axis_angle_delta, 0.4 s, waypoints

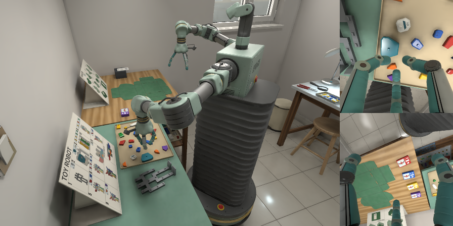R 441 -101 310, 0 0 -100, 0 100 0, 142, tips 0 -82 147, 71 41 147, -71 41 147. L 296 493 80, -1 0 -100, 100 10 -1, 27, tips 0 22 147, 18 -11 147, -19 -11 147. Base. Camera -230 1049 748, 47 -70 -54, -83 -55 -1

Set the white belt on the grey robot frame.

right position: 0.0 0.0 0.0; rotation: 0.85 -0.53 0.06 0.1
left position: 10.2 -8.1 0.0; rotation: -0.76 -0.59 -0.27 0.2; gripper: 2.8; thumb: 0.0 0.0 0.0; index: 0.0 0.0 0.0; middle: 0.0 0.0 0.0
base: 0.0 0.0 -0.1
